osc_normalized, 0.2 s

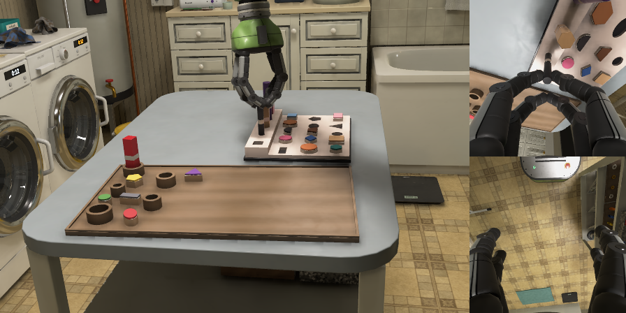R 387 -28 128, 0 0 -100, 0 100 0, 126, tips 18 -74 147, 18 74 147, -18 74 147, -18 -74 147. L 466 550 101, -19 -12 -97, 54 -84 0, 7, tips 19 10 146, 18 -12 146, -18 -6 146, -18 5 146. Base. Camera -523 235 401, 87 33 -37, 34 -94 -5

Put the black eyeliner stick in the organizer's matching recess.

[0.002, 0.000, -0.001, 0.000, 0.000, 0.000, -1.00, 0.000, 0.000, 0.000, 0.000, 0.000, 0.000, 0.000, 0.000, 0.000, 0.000, 0.000, 0.000, 0.000, 0.000, 0.000, 0.000, 0.000, 0.000, 1.00, 0.000, 0.006, 0.011, 0.000, -0.021, 0.010, 0.000, -0.018, 0.012, 0.000, 0.015, 0.005, 0.000, 0.000, 0.000]
